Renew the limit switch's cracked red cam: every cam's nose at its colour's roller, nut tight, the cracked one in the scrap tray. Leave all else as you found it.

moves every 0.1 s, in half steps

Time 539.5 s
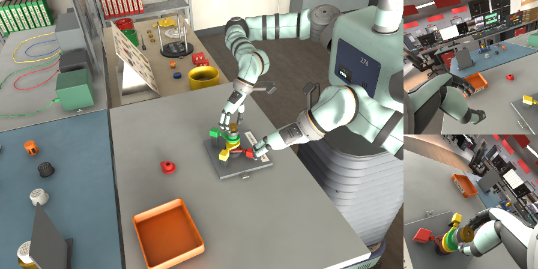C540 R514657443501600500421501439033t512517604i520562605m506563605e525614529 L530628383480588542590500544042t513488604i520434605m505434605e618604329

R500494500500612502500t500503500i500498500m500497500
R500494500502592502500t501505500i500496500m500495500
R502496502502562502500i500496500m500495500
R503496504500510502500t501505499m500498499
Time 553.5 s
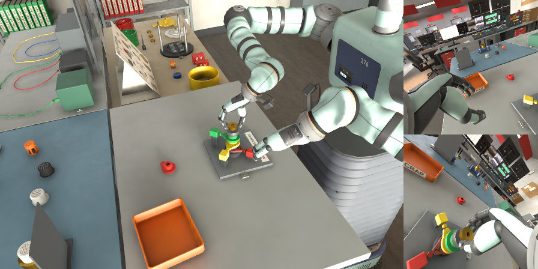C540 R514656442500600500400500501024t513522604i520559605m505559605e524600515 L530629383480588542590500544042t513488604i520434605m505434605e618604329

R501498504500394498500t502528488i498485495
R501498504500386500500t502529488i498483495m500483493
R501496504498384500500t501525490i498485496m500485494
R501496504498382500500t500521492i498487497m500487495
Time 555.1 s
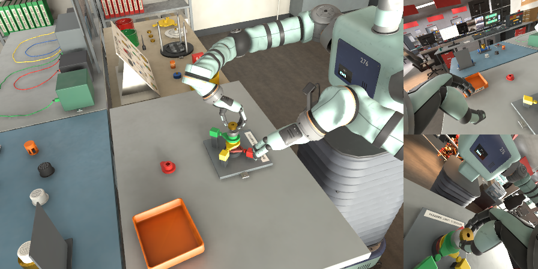C540 R514656442501600499597499477023t512522604i520557605m505558605e524617508 L530628383480588542590500544042t513488604i520434605m505434605e619604329

R504496501500500502500t501510498i499497500m500495499
Rt501507499i499498500m500496499
R502494502 Lt500503500i500497500m500497500
R503488504t500507499m500497499
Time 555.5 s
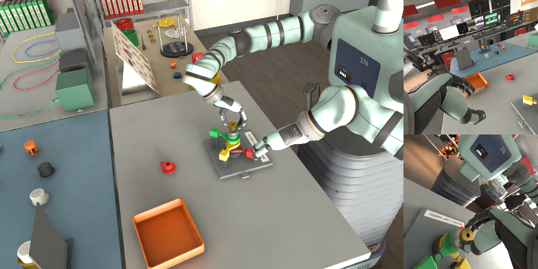C540 R514655442500600499597500477024t513521604i520557605m505558606e524617508 L530628383480588542590500544042t513488604i520434605m505434605e619604329

R503480504500502500500t499504499i500500499m500499499 L501498506i500497500
R497464507500510500500t499503499 L496506529498500500500
R492454514500524500500 L487516558496498499500
R481468528500548500500t500505499i500498500m500497499 L479526581496496499500
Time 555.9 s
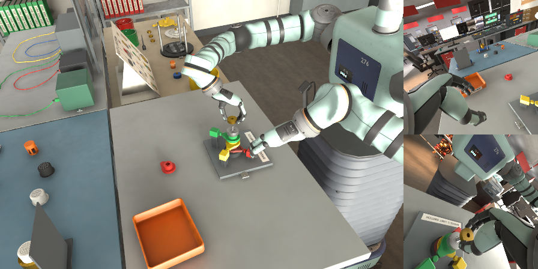C540 R513649443500600500595500468025t512521604i520558605m505559605e524613511 L529631389480589541590500544047t513491604i520431605m505431605e612606331

R469490541500570500500t501510498i500496500m500495499 L472534599496496499500
R464502544500582500500t502517495i499492498m500491497 L470536608495496497500
R466506543500584500500t502522493i499490497m500489496 L472534607493496497500
R467506541500582500500t502519494i499491498 L475534605493496497500
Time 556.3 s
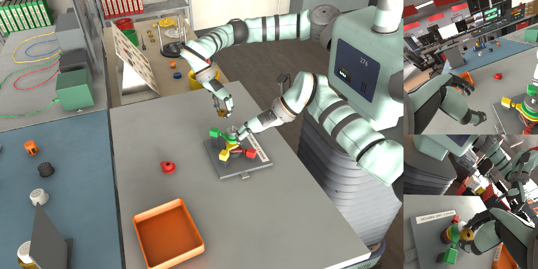C540 R505649452500600500561500421023t512523604i520557605m505558605e525615531 L522639411480591537588500547048t513491604i520430605m505431605e588612342

R467504541498582500500t502517495i499492498m500490497 L477534604495496497500
R467504539498582500500t501515496i499493499m500491498 L475536603496496499500
R467506539500582500500t501513497i499494499m499492498 L476534596496496499500
R467506539500582500500t501510497i499496499m499494498 L481528579498496498500
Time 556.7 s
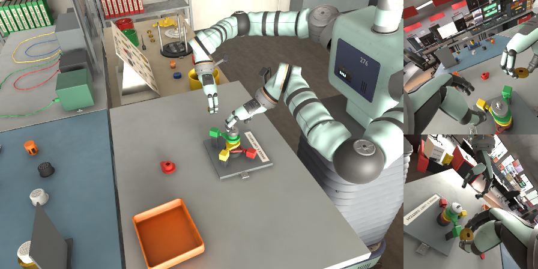C540 R498650460500600500510500400023t512522604i520557605m506558606e530614547 L517647431481593533587500550048t513491604i520430605m505431605e569615361

R467508539500582500500t501508498i499497499m500495498 L486518556498498498500
R468512537500582500500t501506499i499498500m500496499 L494508532
R468516537500582500500t501505499i500499500m500497499 L500502510
R468528537500582500500t500505499 L502498500
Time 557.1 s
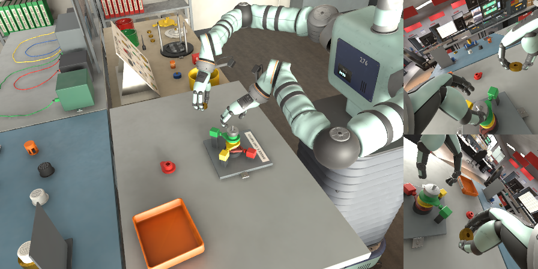C540 R491654469500600500449500414024t513521604i520558605m505558606e534610556 L514651442482594530586500551048t513491604i520430605m505431605e564616369

R468546535502580500500t500504499 L502498498
R475574527502564502500t500503499m500497499
R483594518500542502500
R494580509500522502500t500506499i499498499
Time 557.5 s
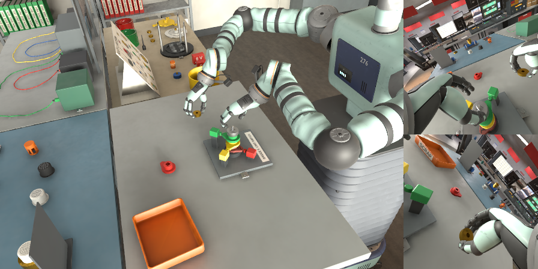C540 R484670476500600499411500454025t513521604i520558605m505558606e534616555 L514651442482593531586500551048t513491604i520430605m505431605e564616369

R502556502t500510498i499496499m500495499 L504496499
R504530499t501514497i499494499m500493498
R504510499t501515496m500492497
R504502499t501509498i500496499m500495498
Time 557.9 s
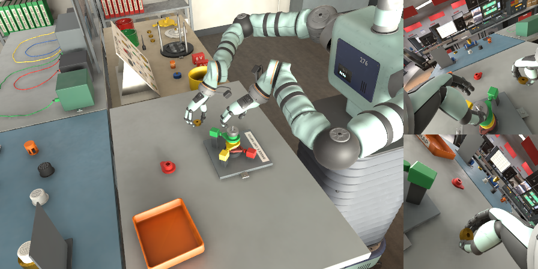C540 R483678477499600500410499457023t513522604i520557605m505558606e535621555 L514651442482593531586500551048t513491604i520430605m505431605e564616369

Rt500506498i500497499
Rt500505499i500498499m500496499
R502496498t500504499m500497499
Rt500507499m500496499
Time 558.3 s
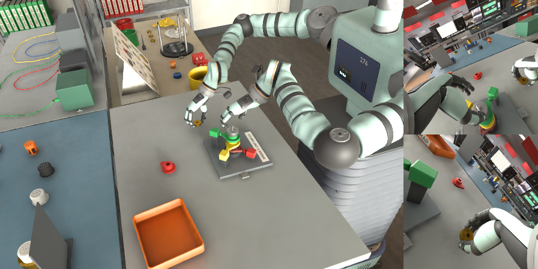C540 R483679477499600500410499456024t513521604i520557605m505558606e534621554 L514651442482593531586500551048t513491604i520430605m505431605e564616369

Rt501509498i499497499
R504494497t501510498m500495499
R503494495 L506496499
hold
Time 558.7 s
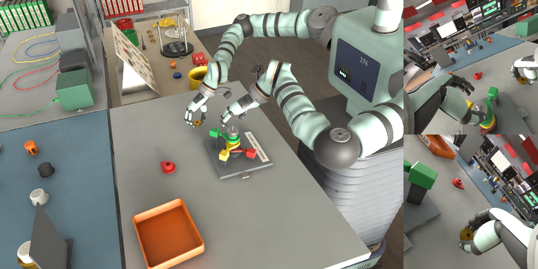C540 R483678476499600500410499456024t513522604i520558605m505559606e534621554 L515651442482593531586500551048t513491604i520430605m505431605e564616369

Rt500508498
hold
R504496499i500497500m500495498
R504504499 L502506500
R504520497500500498500t500507499 L500528498500498500500
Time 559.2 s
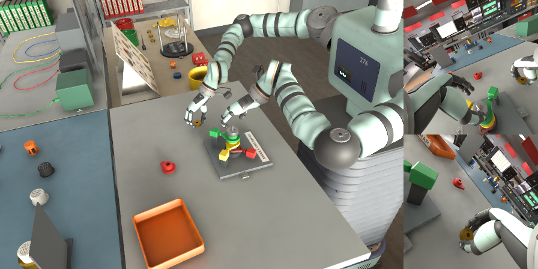C540 R484679476499600500410499456024t513522604i520558605m505559606e534621554 L515652442482593531586500551048t513491604i520430605m505431605e565617369

R503530495 L500544498t500495500i500504500m500504500
R502522498t500506499m500496499 L502542500t500494500i500510500m500510500
R504512499t500504499i500499500m500498499 L504528499i500507500m500504500
R504502499t500501500i499500500m500499500 L504512499t500496500i500505500m500504500
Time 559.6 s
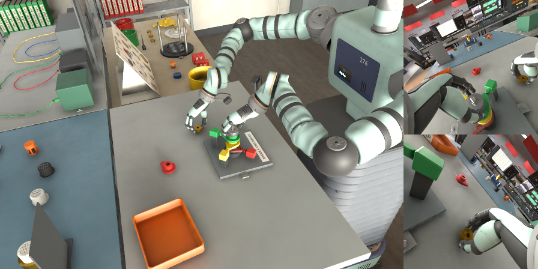C540 R484685476500600500410500456024t513521605i521558605m505559606e534624553 L514661442482593531586500552036t513486604i520438605m505437605e565623370

Rt500499500i500501500m500501500 L504500499t500496500i500501500m500499500
Rt500499500i500502500m500502500 Lt500496500
R502496500t500498500i500503500m500502500 Lt500496499i500503499m500503499
Rt500498500i500503500m500503500 Lt502475492i499514496m500513496
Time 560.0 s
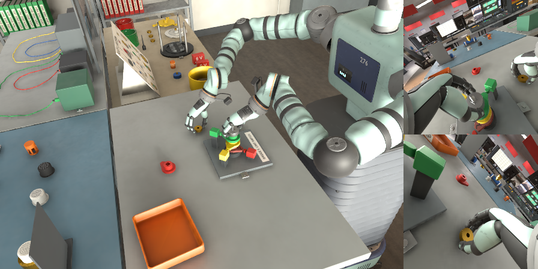C540 R484685476500600500410500456028t512519605i520560605m505560606e534624553 L514661442482593531586500552034t513484605i520438605m505437605e565623370

Rt500493500i500507500m500507500 Lt505458480i497524492m499522491
Lt506453473i497527490m499524489
Lt506456476i497525491m499523490
Rm500501500 Lt505458478m499523491
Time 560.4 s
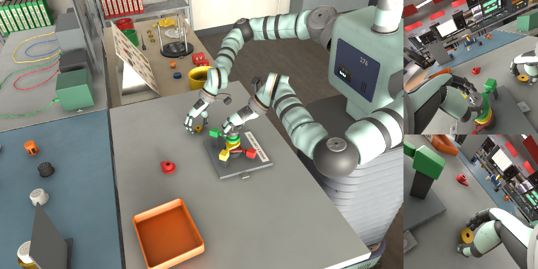C540 R484684476500600500410500456041t512513605i520566605m506567606e534624553 L514661442482593531586500552029t512481604i523441605m505438604e565623370

Lt505463483i494520494m499520493
Lt504470489i496516496m501516495
R504496497502500500500 Lt503477493i497513497m502512497
R504494497 Lt502485496i498509498m501508498
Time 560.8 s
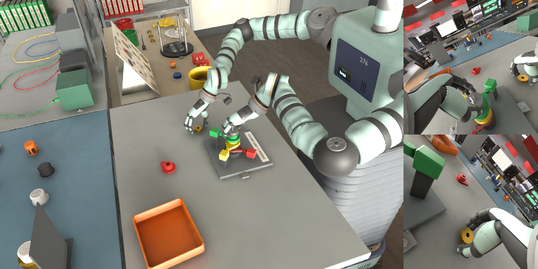C540 R484684476501600500410501456042t512513605i520566605m506567606e534624553 L514661442482593531586500552030t513481604i521439605m505438605e565623370

R502494500 Lt501491498i499506499m501506499
Lt500493499i499505499m501504499
Lt500493499
Lt501487497i498508498m500506498
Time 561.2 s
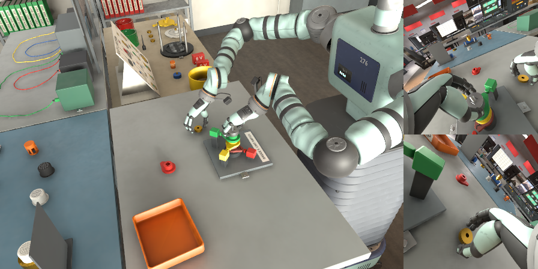C540 R484684476501600500410501456042t512513605i520566605m506567606e534624553 L514661442482593531586500552032t513483604i521439605m505438605e565623370

Lt502479494i498511497m500510497
Lt503471491i498515496m499514496
L504494499t503468488i498517495m499516495
L504488499
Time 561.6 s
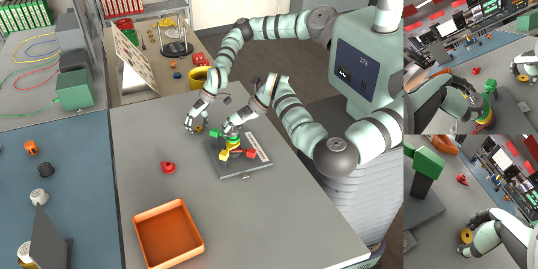C540 R484684476501600500410501456042t512513605i520566605m506567606e534624553 L514661442482593531586500552030t513482604i521440605m505439605e565623370

R504486499 L504476499t503472490i497516496m500514495
R504462499 L504454497t502475492i497515496m501513495
R504438497 L504442491500502502500t502479494i498512497m501511496
R505418495498500500500e494452503 L510442478500508502500t501483496i499510498m501509498
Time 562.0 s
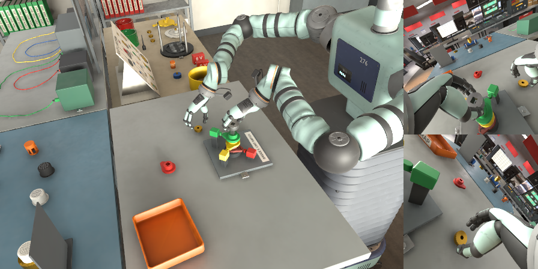C540 R484677476500600500410501456042t512513605i520567605m506567606e534620554 L514653441481593531586500551030t513482604i520440605m505439605e565618369

R512408488496502499500 L517460452500514500500t501486497i499508498m500507498
R521408480495504497500 L525488420500524500500t500488497m500506498
R532414467491504494500 L531512396500532500500t500489498i499507499
R547426450484506493500 L533520388500534500500t501485497i499508499
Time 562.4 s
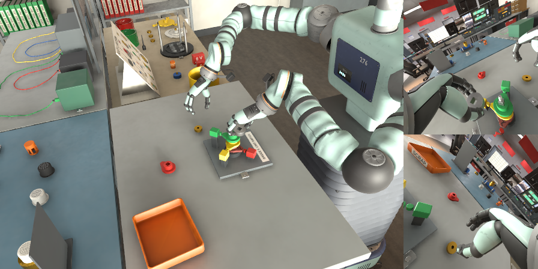C540 R488658472503600495409500459042t512513605i520567605m506567606e533610554 L519650426487593534594500535031t513483604i520440605m505439605e578619351

R560442440480510492500 L532530394500532500500t502478494i498511497m500510497
R570462431478512490500 L529550409500530500500t502475493i498512497m500511497
R575482426475512488500 L525570428500524500500t502477493m500510497
R575498424473512489500 L516590454500514498500
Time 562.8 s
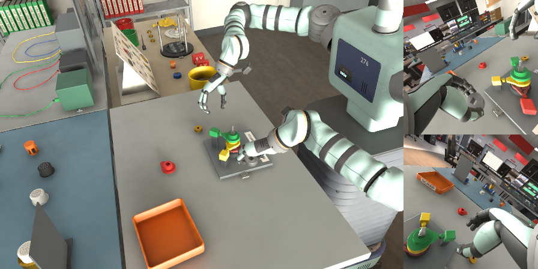C540 R503649456508597478406500466042t512513605i520567605m506567606e530608548 L525661405494593536599500514031t513483604i520440605m505439605e600624336

R567504434476510490500 L506592478498506498500t502478494i498511497
R550504454480508494500 L503570495498502500500
R533502471487504496500 L502542502t502480495i498510497m500509497
R518500486 L503518504t502482496i499510498m501508498
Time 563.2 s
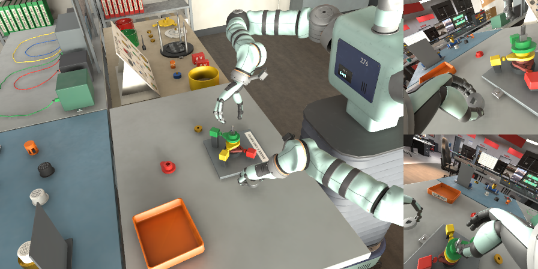C540 R513650444511593464404500472042t512513605i520567605m506567606e528612541 L526677402496593536599500511031t513483604i520440605m505439605e605633337

R507498497498500498500 L503504504500500500500i499509498
hold
R502498502 Lt501483496
Lt501484496m500507498
hold
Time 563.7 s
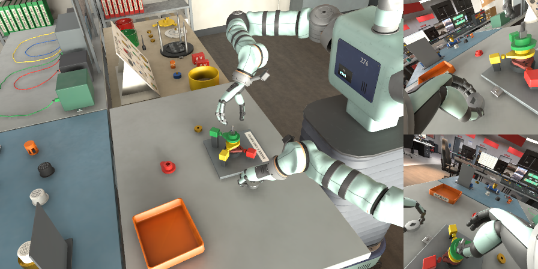C540 R514651443512592463404501472042t512513605i520567605m506567606e527613541 L526679402496593536599500511031t513483604i520440605m506439605e605634337

Lt502483496m500508498
Lt502480495i498510498m500509497
R501498504 L500496502t502479494i498511497
L501496504
Lm500510497
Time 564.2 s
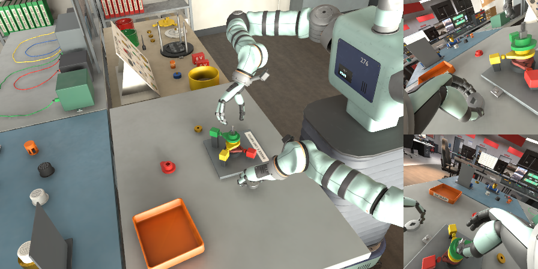C540 R514651443512592463404501472042t512513605i520567605m506567606e528613541 L526678402496593536599500511031t513483604i520440605m506439605e604634337

Lt502479494
hold
R502498502 L502498500
R500512502500502502500 L502510502494502501500
R500532500 L503526504488502500500
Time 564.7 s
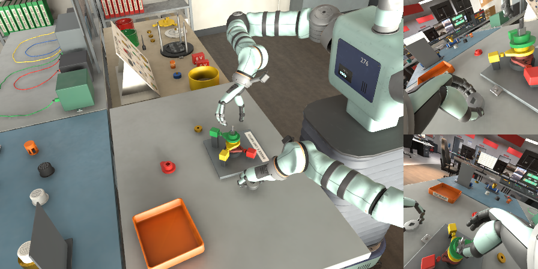C540 R514653443511592463404500473042t512513605i520567605m506567606e528614541 L526681402496594533599501510031t513483604i520440605m506439605e604634338

R500546500 L501528504489500498500
R500550502498500502500t500502500i500498500m500497500 L500518502t501482496i499509498m500508498
R502542502t500508500i500492500m500492500 L502506502t501493499i499504499m500503499
R504528501500500500500t500507500i500493500 Lt500501500i500499500m500499500
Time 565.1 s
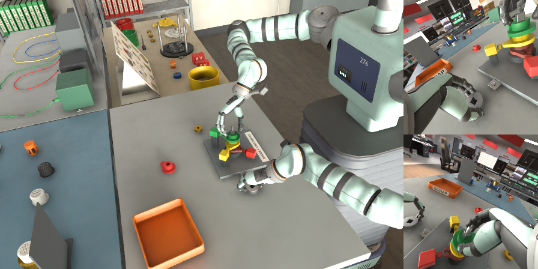C540 R514664443510592462404499473033t512517605i520562606m506562606e528621541 L526685403497595530599500510032t513484605i520440605m505438605e603637339

R504512501t502519495i499491498m500491497 L502494500t500501500
Rt500502500i500497500m500496500 Lt500501500i500498500m500498500
Rt500504499i499497499m500497499 Lt500501500i500498500m500498500
Rt502524492i498486497m499487496 Lt500504500i500495500m500496500
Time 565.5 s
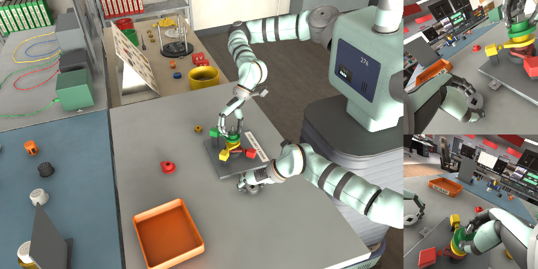C540 R514664443510592462404499473025t512521604i520559605m506559605e529622541 L526684402497595530599500510037t513486605i520437605m505436605e603637339

Rt506542477i497477491m499479490 Lt500507500i500493500m500494500
Rt508546470i497473489m498475488 L502496502t500505500
Rt507544472i497475489m498477488
R502498500t507542475i497475490m497477489 Lt500498500i500502500m500502500
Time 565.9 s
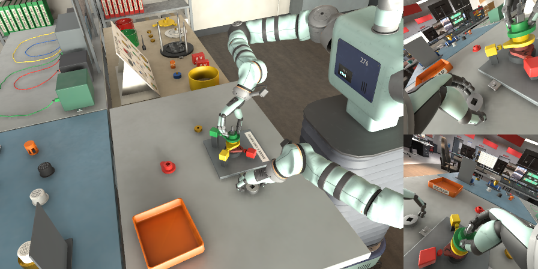C540 R514665443510592462404499473022t512523604i518558605m506558605e529623541 L526684403497595530599500510048t513491605i520431605m506431605e603637339

R502494500t505537480i500477492m498479491 Lt500493500
R500486502t505534484i502480494m499482493 L500494502t500498500i500501500m500501500
R500464502t504530487i501483495m499485494 L500472502i500501500m500501500
R502442502t504524491i498487496m499488495 L502444502t500501500
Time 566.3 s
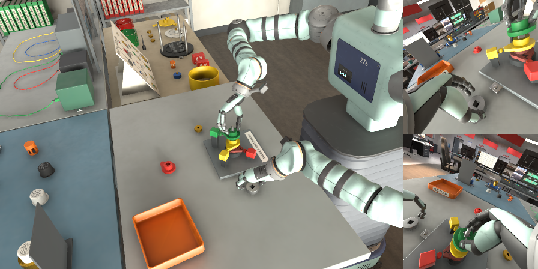C540 R514660443510592462404500473022t512523604i520558605m504557605e528620541 L526680403497595530599500510042t513488605i520433605m505433605e603636339

R502430502t502517494i499490497m501492497 L501420506
R503430504t502512497i499493498m501494498 L498402513
R506446529500494500500t501507498i500495499m500497499 L494400530502498500500
R512468561500486500500t501512497i499493498m500495498 L489406547504494499500
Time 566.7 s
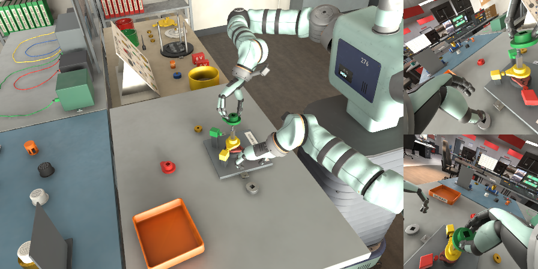C540 R515647447511592463405500470024t512521604i520558605m505557605e529611544 L524660407496595531599500512042t513488605i520433605m505433605e598625338

R515490589500482500500t502519494i499490497m500492497 L480422573504490501500
R519508608500478500500t503527490i498486496m500489496e565482614 L472442599507488503500
R521518616500474500500t504532486i498483494m499486494e584474618 L469466612509486502500
R520522614500474498500t505533485m499485494 L470486616509486502500
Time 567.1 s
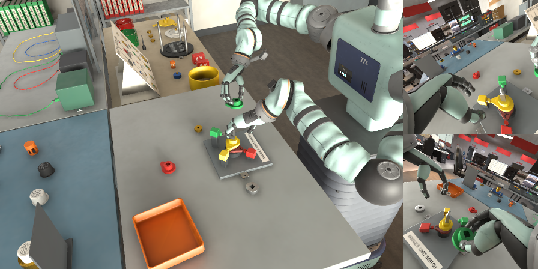C540 R519650471517592465411499454022t511523604i521557605m505557605e543607567 L518650429492593535598500521042t513488605i520433605m505433605e580621350

R520538602500476498500t505532486i497482494 L476498594507488503500
R518558590500480500500t505530488i497483495 L484504564504492501500
R512580563500486500500t505527489i497484495m500486495 L492502534504496501500
R508596531502492500500t504525491i497486496m500488496 L498500513502498502500
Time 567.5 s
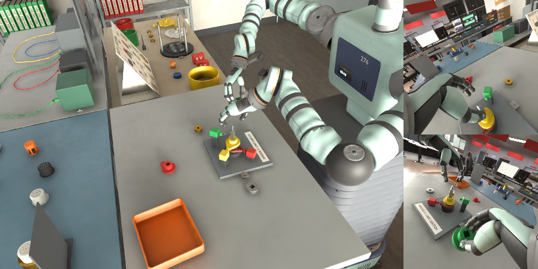C540 R522662487522592467418499443022t512523604i521557605m505556605e559603581 L515651442490592537596500527042t513488605i520433605m505433605e570622362

R504582511t504522493i497488497m500490497
R505556503t503518494i498489497m500492497
R504530499t502515496i499490498m500493498
R504512499t501510498i499493499m500496499 L504496499
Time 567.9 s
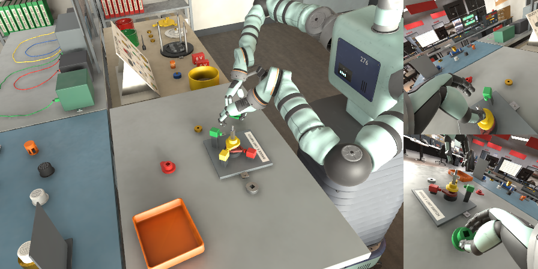C540 R522676489522592468419500442023t513522604i521558606m505556605e558611581 L514651442489592537596500527042t513488605i520433605m505433605e569622363

Ri499493498
R502498500t501509498m500497499
Ri499494499
Rt502511497i499494498
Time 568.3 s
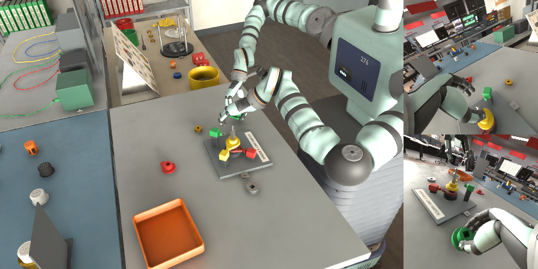C540 R522677489522592468419500442024t512521604i521558606m505557606e558611581 L514651442489592537596500527042t513488605i520433605m505433605e569622363

Rt502514496i498492498m500495498
Rt502515496i498491498m500494498
R504496497t502517495i498490497m500493497
R503496495t502519494i499489497m499492497 L504498497
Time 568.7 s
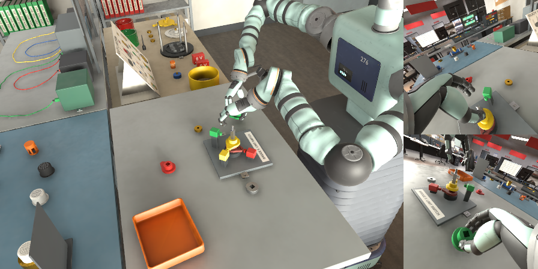C540 R522677489522592468419500442023t513522604i520558605m506556605e558611581 L514651442489592537596500527042t513488605i520433605m505433605e569622363

L503498495
hold
Ri498489497
hold
R504504499502500502500t502518495 L504506499
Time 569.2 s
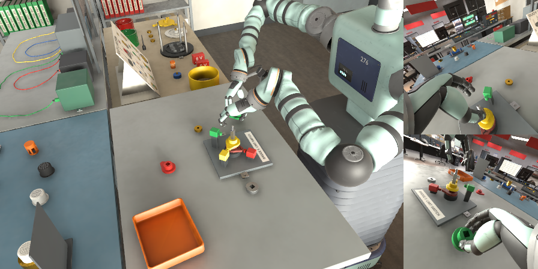C540 R522677488522592468419500442022t512522604i520558605m505556605e558611580 L514651442489592537596500527042t513488605i520433605m505433605e570622363

R504518499507498507500 L502530500
R504526497510498508500 L502552500502498500500
R502520498507500505500t502517495i498490497m501494498 L502564500
R502512500504500501500t501510498i499494499m500496499 L504564499t500496500i500505500m500505500
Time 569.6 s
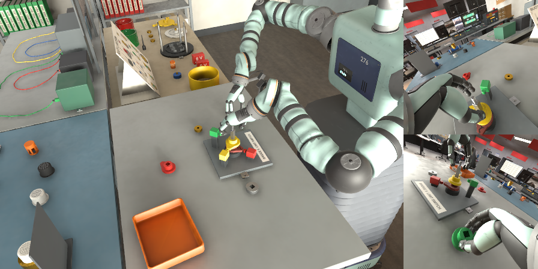C540 R522682488519595473419500441023t512522604i520558605m505556605e557616580 L514662442490592538596500528042t513488605i520433605m505433605e571630363

Rt500502500i500499500m500499500 L504550499t500490500i500510500m500510500
R504496499t500499500i500501500m499501500 L504532499t500496500i500502500m500502500
R504494499t500499500i500501500m500502500 L504514499t502479495i499509498m500509497
R504494497t500499500i500502500m500502500 Lt500498500i500504500m500504500
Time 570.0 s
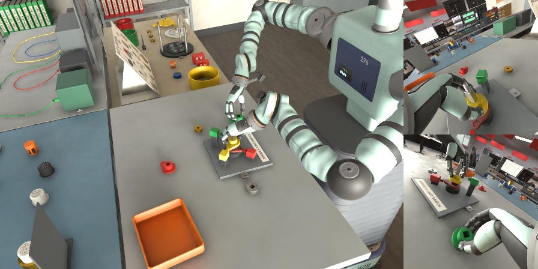C540 R522682489519595474419500441026t512519605i520559606m504557605e557616579 L514670442489592538596500528027t513479604i520440605m506440605e573635364

R502494498t500498500i500503500m500503500 Lt500502500i500502500m500502500
Rt500493500i500507500m500507500 Lt501482494i499509498m499509497
Rm500508500 Lt505461481i497518493m499517492
Rm501506500 Lt507453470i497524490m499523488
